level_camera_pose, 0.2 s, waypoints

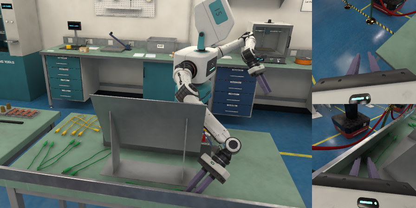R 147 708 767, -67 64 -37, -47 1 88, 24. L 693 513 1442, 43 77 -47, -72 -2 -69, 30. Base. Camera 725, 1 39 92, 100 -3 0
R537677442433564463453501588024 L673628611543577453428498431030 B500500500

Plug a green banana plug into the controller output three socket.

hold
